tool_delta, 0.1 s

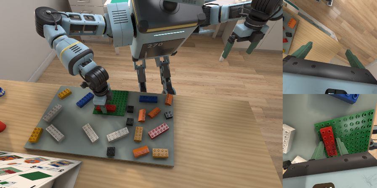R -180 640 440, -1 100 0, 9 0 100, 42. L 413 404 559, 0 100 0, 97 0 24, 110. Base. Camera 683, 0 77 63, 100 0 0

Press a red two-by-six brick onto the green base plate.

R500500500500500500499 L500500500
